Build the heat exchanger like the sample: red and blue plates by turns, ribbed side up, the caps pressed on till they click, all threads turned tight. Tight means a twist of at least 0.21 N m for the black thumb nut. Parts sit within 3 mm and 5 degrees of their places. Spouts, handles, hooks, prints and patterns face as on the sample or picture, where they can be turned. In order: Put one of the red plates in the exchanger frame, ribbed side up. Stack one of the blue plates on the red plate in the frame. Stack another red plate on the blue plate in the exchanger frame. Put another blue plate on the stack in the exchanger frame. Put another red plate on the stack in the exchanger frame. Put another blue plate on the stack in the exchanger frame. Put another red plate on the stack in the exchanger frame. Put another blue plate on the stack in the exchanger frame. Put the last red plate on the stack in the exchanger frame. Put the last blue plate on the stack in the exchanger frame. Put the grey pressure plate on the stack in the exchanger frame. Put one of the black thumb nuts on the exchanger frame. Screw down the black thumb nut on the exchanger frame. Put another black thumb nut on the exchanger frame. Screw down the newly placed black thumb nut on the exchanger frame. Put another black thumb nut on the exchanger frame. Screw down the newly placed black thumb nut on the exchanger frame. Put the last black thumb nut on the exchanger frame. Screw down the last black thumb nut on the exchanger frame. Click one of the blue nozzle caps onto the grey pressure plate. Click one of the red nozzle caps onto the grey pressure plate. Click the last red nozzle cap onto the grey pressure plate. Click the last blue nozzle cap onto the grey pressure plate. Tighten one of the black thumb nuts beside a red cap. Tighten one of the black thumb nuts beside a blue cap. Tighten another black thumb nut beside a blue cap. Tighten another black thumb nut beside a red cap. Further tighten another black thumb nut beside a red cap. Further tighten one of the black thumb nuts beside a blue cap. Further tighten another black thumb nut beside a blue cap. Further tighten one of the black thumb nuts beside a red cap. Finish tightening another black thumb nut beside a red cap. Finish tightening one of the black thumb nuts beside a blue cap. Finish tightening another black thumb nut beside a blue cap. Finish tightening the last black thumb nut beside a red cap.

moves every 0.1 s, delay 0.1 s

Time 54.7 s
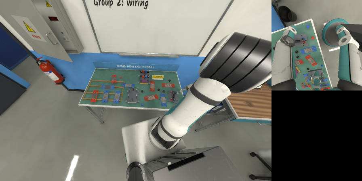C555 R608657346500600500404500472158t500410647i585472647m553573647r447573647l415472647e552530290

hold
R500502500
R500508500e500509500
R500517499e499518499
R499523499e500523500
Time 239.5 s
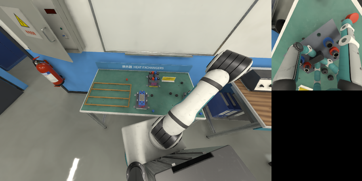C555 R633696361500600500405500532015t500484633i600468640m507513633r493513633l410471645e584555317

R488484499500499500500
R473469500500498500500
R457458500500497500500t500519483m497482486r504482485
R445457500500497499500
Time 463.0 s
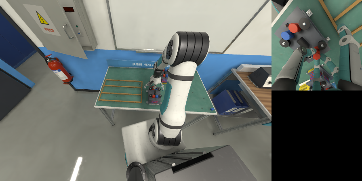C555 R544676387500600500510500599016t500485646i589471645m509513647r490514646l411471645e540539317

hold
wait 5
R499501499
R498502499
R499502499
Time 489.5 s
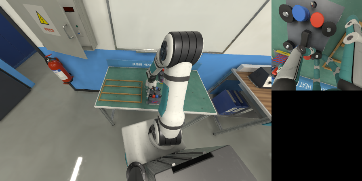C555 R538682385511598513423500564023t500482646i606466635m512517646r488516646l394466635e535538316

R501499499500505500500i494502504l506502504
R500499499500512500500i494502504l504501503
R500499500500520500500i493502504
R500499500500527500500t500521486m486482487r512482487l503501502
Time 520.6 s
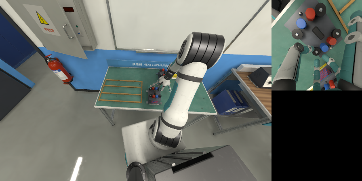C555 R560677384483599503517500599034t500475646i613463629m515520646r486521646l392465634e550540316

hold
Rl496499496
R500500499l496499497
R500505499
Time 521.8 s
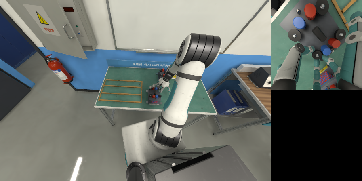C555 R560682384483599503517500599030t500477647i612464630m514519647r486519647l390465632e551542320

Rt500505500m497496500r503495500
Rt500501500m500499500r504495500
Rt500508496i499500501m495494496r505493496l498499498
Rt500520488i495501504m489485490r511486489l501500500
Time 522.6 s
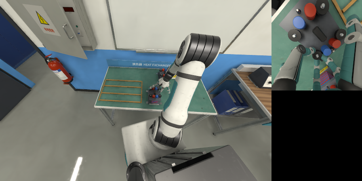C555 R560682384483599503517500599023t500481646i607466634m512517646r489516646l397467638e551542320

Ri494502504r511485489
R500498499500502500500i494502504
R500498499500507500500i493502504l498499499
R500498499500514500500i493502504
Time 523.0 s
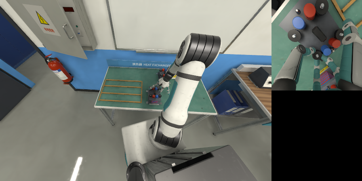C555 R560682384483599503519500598023t500481646i600468639m512516646r489516646l403468642e551542320

R500498499500521500500t500522486i493502504m487483488r511483488
R499498499501526500500t500524484i494502503m484482486r511480486l499500499
R499498499501527500500t500527481i495502503m481481483r511477484
R500498499500526500500r510476483l501501501
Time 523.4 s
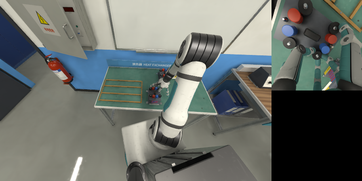C555 R560682384486599509553500585023t500482645i591470644m515513646r493519646l401468640e550540318

R500498499500525500500m479483483r508474483l503501502
R500498499501522500500m477484483
R501498500501518500500t501525482i499500500m475486483r504471483l501500500
R502497499500514500500t501525483m476488485l500500499
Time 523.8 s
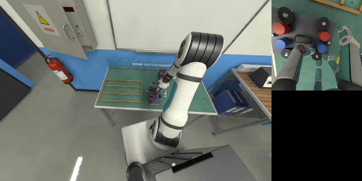C555 R559682384489599513575500566022t500483645i590471645m516511645r495520646l403469642e550540316

R502497498500511500500t501525483m476489485r504470483l501500500
R502498498500508500500t501525482m475490485r504469482l504501502
R503498498500505500500t501525483l506502503
Rt502525482m476492486r504468481
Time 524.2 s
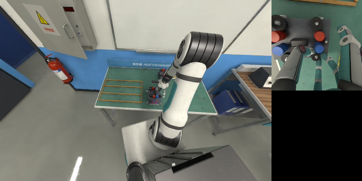C555 R559682384491599514584500555021t500483645i589471645m514509645r494520646l405469642e549539315

Rt502525483m477493487r504468481l504501502
Rt502525483m477493487r504467481l503501501
Rt502526482r503467480
R501499499t502526482m476494487
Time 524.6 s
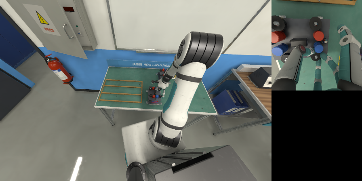C555 R559682384491599514584500554021t500482645i589471645m514510645r493520646l411471645e549539315

Rt502526482r503466480
Rt503525483m477494487r504465479
Rt503525482
R501499499500500500500t503525483
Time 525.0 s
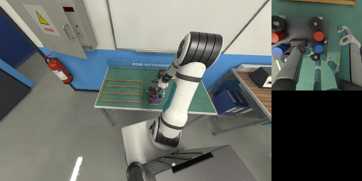C555 R559682385491599514584500554021t500482645i589471645m512511645r492519646l412471645e549539316

Rt503526483m479493488r504465479
R500500499t503526483
Rt503526482r504465478
Rt502522485m483493490r508469480
R502499497500499501500t501510495m494497497r504488495
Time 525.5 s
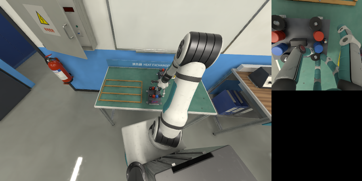C555 R559682385491599514584500555021t500482645i589471645m510513645r491519646l411471645e548539316

R503498495501497501500t500499500m501500500r500500501
R503498495501492501500r499500500
R503498496500487500500t500500499m500501499r498500499
R502496497499490500500t500500499r498500499
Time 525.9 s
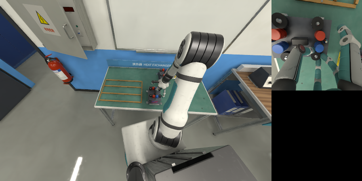C555 R559682384489598514580500560025t500480646i589471645m513514646r492521647l411471645e549539316

R501493498500496500500t500499500i502499499m499502499r498502500l498499499
R501488499t500494500i507498497m501505499r496504500l493498497
R500485499t500493500i515495491m503507500r495503500l487496493
R500485499t500495501i516495490m503506501r495501500l487496492
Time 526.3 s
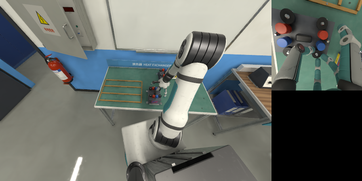C555 R559679384488598513574500567029t500478646i591471644m513516645r489522647l409470644e549538314

R500487498500498500500t500500501i518494487m501502502r498498500l482494487
R500492494500491500500t500503499i511496491m499499500r501496499l487496490
R500497488500482500500t500501500i507498494m500501500r500499500l491497493
R500499481500470500500t500501500m499499500r500499500
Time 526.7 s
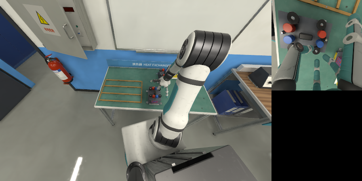C555 R559674383488598513570500571036t500474646i611464631m516521646r485522646l391464632e548536310

R499499474500460500500t500506498i501500499m497496498r503496498l501500501
R499499471500455500500t500500501i502499498m500499500r500500501l500500499
R499499471500455500500i503499497m500500501r499500501l500500499
R499500476500462500500
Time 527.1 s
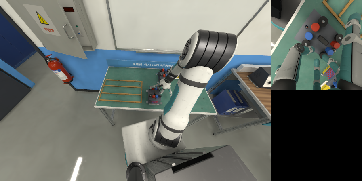C555 R559674373483598504523500597030t500478645i610464632m514519645r487519646l389464631e548535307

R499501482499471500500
R499504489499481500500l499500500
R500507495500491500500l500500501
R500506497l500500501
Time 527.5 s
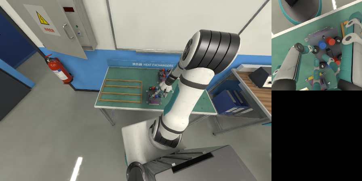C555 R558675365483598496478500597034t500475647i611464631m515521647r485520647l387463629e548534306

hold
R500500499
hold
Rl499500499
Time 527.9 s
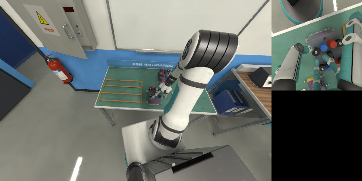C555 R558677364483598496475500597034t500475647i611464631m515521647r485520647l388464630e549535307

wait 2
R501499500l498499498
hold
R501500499
Rl499500499
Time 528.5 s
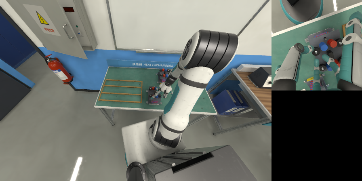C555 R558676365483598496476500597034t500475647i611464631m515521647r485520647l388463630e549535307

hold
R500501499
R500505499
R500509499l498499498
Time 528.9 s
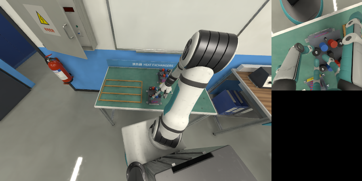C555 R559677364483598496476500597034t500475647i611464631m515521647r485520647l389464631e549535308

R500510500
R500508499
R500505499l500500499
Rt500504500i501499498m498497500r502497500
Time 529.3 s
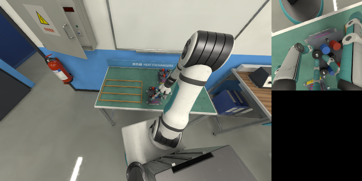C555 R558681364483598496476500597034t500475647i611464631m515521647r485520647l387463629e550537311

R500501500t500506500m497495500r504496500
Rt500506500m497495500r504496500
Rt500506500m496495500r504496500
Rt500504498i504499497m497497498r502497499
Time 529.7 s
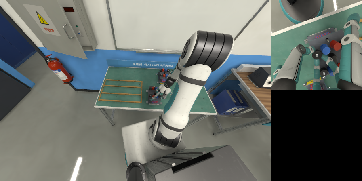C555 R558682365483598496476500597026t500479648i609464633m513517648r488517647l388464629e550537311

Rt500516491i502500498m491489492r508489493l501500502
Rt500526482i499501501m486481485r513481485l503501503
Rt500530479i494502505m484477482r516478482l506502505
Ri494502505l506502505
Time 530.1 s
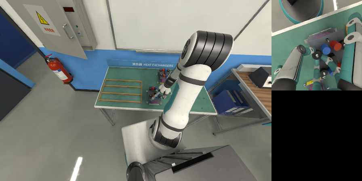C555 R558682364483598496476500597023t500481646i610464632m512516647r489516646l389464631e550537311

Rt500528480i494502505l506502505
Ri494502505r515479484l506502505
R500499499500502500500i494502504l506502504
R500499499500507500500l506502504
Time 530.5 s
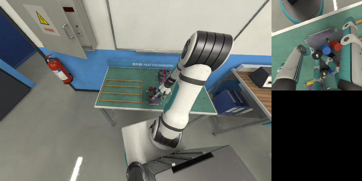C555 R558682364483598496476500597022t500482646i603467638m512516647r489516646l396466637e550537311

R500499498500514500500l506502504
R500499498500520500500i496501503l507502504
R500499498500525500500i494502503r513478484l507502504
R500498499500526500500t500527481i496501502m481479482r511477484l507502504
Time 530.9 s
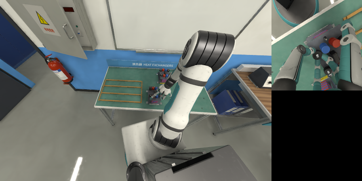C555 R558682364483598500499500600023t500482646i598468641m514515647r492517646l404469641e550537310

R500498499500525500500i499500500m479480482r510475483l506502503
R500498499500524500500i498501501m478481482r508474483
R500498499500521500500
R500498499501517500500
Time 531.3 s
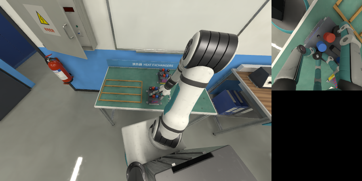C555 R558682364484599506534500594023t500482646i594469643m515514646r493518646l410471645e550535308

R500498500501513500500i497501501m477482482r507473483
R500498500500509500500
R501498500500507500500
R501498500500505500500t501526482i499500500m476484482r506472483
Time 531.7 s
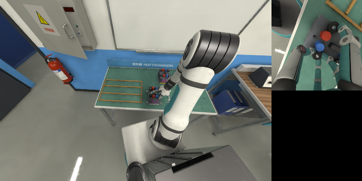C555 R558682364485599508549500587023t500482646i590471645m515513646r493519646l411471645e549535307

Rt501526482
Rt501526482m475484482r505471483
Rt502526481
Rt502526481m475485482
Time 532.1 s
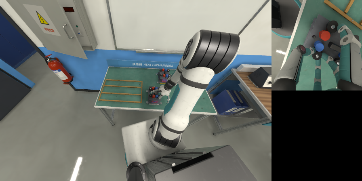C555 R558682364485599509552500586022t500482646i589471645m515513646r493518646l411471645e549535307

R501498499501500500500t501517490m487488490r507483490
R501498499501498500500t500503499m497498499r501497499
R501498499500494500500t500499500m501500500r500501500
R501499500500489500500m500501500
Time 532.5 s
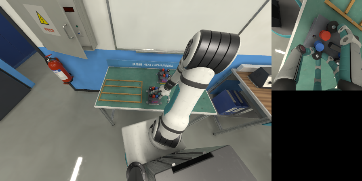C555 R558682364485599509549500587025t500481646i589471645m516514647r492519647l411471645e549535307

R501498500500488500500t500500499r499500499
R501495499500493501500t500500499m500501499r499501499
R500490499t500497499i502500499m502503499r497503499l498500499
R500485499500499500500t500493500i511497494m502507499r494504500l489497494
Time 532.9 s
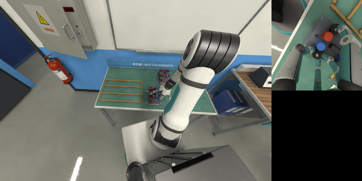C555 R559681364483598507537500593028t500479646i589471645m516515647r491520646l411471645e549535307

R498481499500498499500t500497500i514495492m500504500r496501501l488496493
R493475500499494497500t500499501i515495491m498503501r497499501l487496492
R487476500498487494500i513496491r498498501l489496493
R480486501498479491500i509497493l491497493
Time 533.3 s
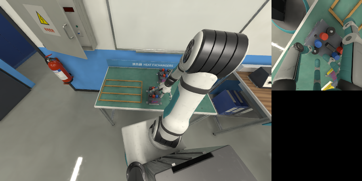C555 R556671364486599505531500595035t500475646i604466636m516520647r486522646l398467638e546532300

R474496502498474489500i506498495m499500500l492497493
R471499502499472488500i504499497
R471500501500472488500i502499498l494498494
R473500500502473489500l493498494
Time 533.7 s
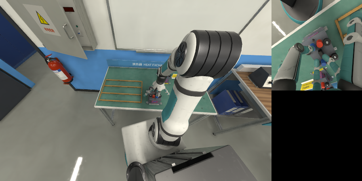C555 R546669365503600501492500600035t500475647i612464630m515521647r485521647l392465634e540531297

R477502501502476490500i501499499
R483508500502482493500i502499498l496499496
R489514500502489496500l500500499
R496516500t500499500i501500499
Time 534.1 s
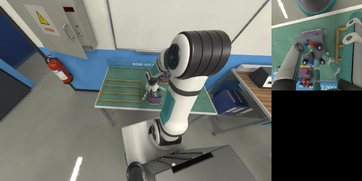C555 R537672366515599506461500592035t500475647i612463630m515521647r485521647l387463629e535531298

R500513499500499500500
R501506499
Rl500500501
Rl499500500
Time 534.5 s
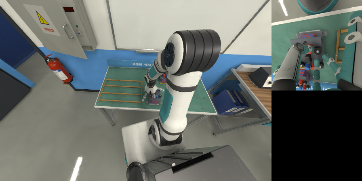C555 R536676366516598507459500591035t500474647i612463629m515521647r485521647l388464629e534532302

hold
R501502499
R501506499
R501509499
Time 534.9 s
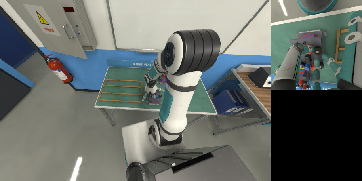C555 R536677366516598507459500591035t500474647i613463629m515521647r485521647l388464630e534532302

R501510499
R501508500t500501500
R501505499
R501502499t500503500m498497500r502497500
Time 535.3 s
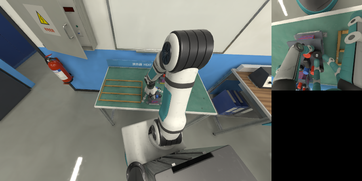C555 R536681366516598507459500591035t500475647i613463629m515521647r485521647l388464630e533534306

Rt500505500m496496500r503495500
R500500500t500505500m496496500
Rt500505500m498497500r503495500
Rt500505500m500500499r501499499
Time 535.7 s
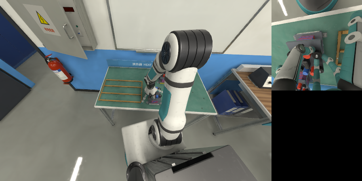C555 R536682366516598507459500591027t500479647i613463629m513518647r487517647l388464630e533534307

Rt500509495i499501501m494492495r506493495l500500499
Rt500519488i495502504m488484489r512485489l502500502
Rt500528480i494502505m483477483r517477482l505501504
Rt500527480i494502505l506502505
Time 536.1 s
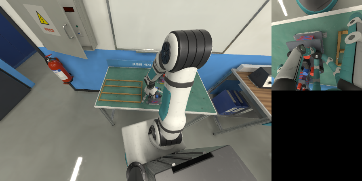C555 R536682366516599507459500591023t500482646i610465632m512516646r488516646l391465633e533534307

Ri494502505r517478483l507502505
Ri494502505l506502505
R501498499500502500500i494502504l506502504
R501498499500507500500t500526482i494502504m483479484r517479483l506502504
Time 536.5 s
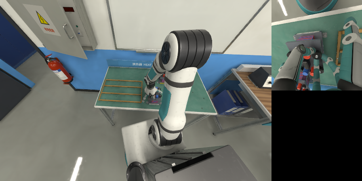C555 R536682366516599507459500591023t500482645i603467637m512516646r488516646l398467638e533534307

R501499500500515500500i493502504l503501502
R501499500500521500500i493502504l504501502
R500499500500524500500i493502504m480481483
R500499499500526500500t500527481i494502503r512477484l503501502
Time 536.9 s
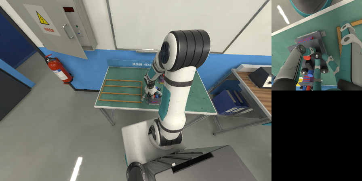C555 R536682366517599503482500598023t500482646i595469642m515514646r492517646l403468642e533535308

R500499499500525500500i495501502m478482483l504501502
R500499500500523500500
R500499500500521500500
R500499500500517500500r511477484l502501501
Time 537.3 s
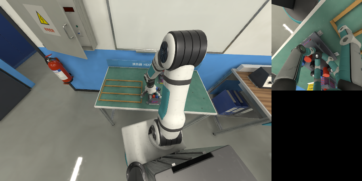C555 R536682366517599497517500599022t500482646i589471645m515515646r492517646l408470644e533536311

R500499500500513500500
R500499500500510500500
R500499500500507500500t501527481m477482483r510476484l502501501
R500499500500504500500
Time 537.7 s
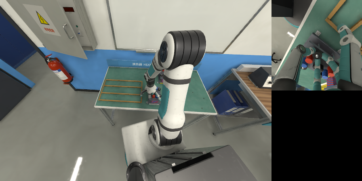C555 R536682366516599494535500594022t500482646i589471645m514515646r491516646l409470645e533536312

hold
hold
R500498500499498499500t501517489m487488491r507485491
R500498499500495499500t500503499m497498499r501497499
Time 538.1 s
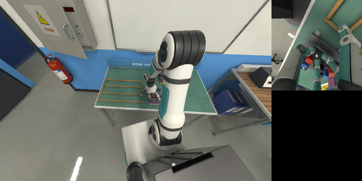C555 R536682366516599494536500593022t500481646i589471645m514515646r491516646l410471645e533536312

R500499499500490500500t500499500m500501500r500501500
R500499499500484500500r500501500
R500499498500470500500t500500499m500501499
R501499498500457500500t500500499m501500499r500501499
